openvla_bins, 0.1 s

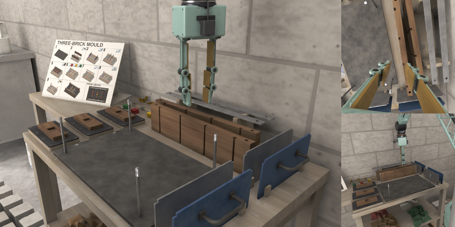R 75 -52 852, 1 94 33, 93 -14 35, 49. Base. Camera 448, -2 -94 -35

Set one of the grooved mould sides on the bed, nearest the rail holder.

127 131 139 129 111 122 49 128 128 128
